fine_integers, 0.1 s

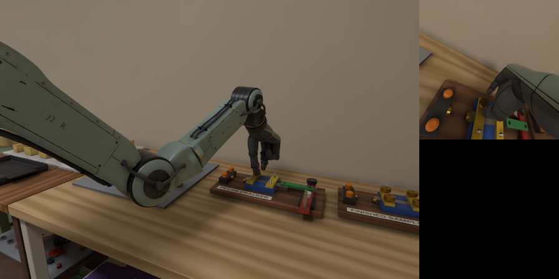R 765 -233 70, -1 0 -100, 96 -27 -1, 21, tips 12 26 149, 21 80 150, 8 52 89, -13 48 79. Base. Camera -16 -432 362, 87 43 -24, 44 -90 0
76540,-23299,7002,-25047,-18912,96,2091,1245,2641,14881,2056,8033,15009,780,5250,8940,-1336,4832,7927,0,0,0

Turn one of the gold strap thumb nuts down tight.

75474,-20915,6966,-25082,-18943,27,1488,2026,3278,14880,1990,7970,15000,796,5238,8956,-1337,4824,7928,0,0,0
